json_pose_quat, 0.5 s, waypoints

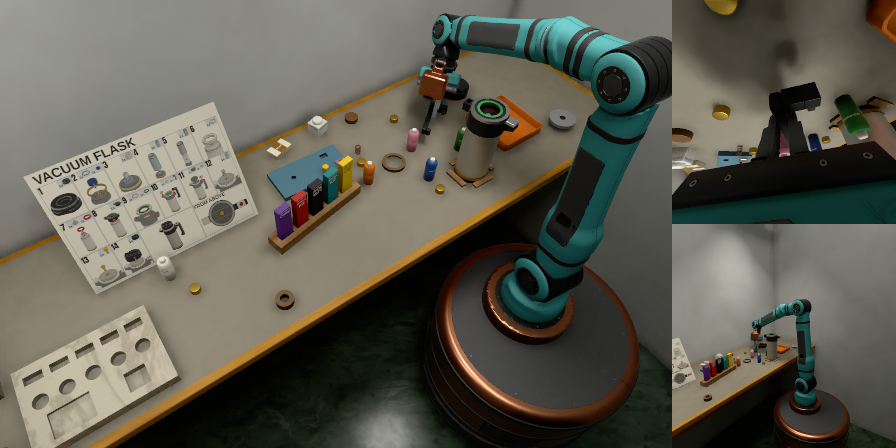R 566 82 57, -33 36 -88, -74 -67 0, 12. Camera -294 839 1017, 53 -28 -80, -46 -89 1
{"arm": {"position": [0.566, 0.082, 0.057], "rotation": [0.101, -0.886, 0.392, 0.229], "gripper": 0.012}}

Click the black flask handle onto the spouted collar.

{"arm": {"position": [0.524, 0.094, 0.189], "rotation": [-0.030, -0.882, 0.469, -0.035], "gripper": 0.000}}
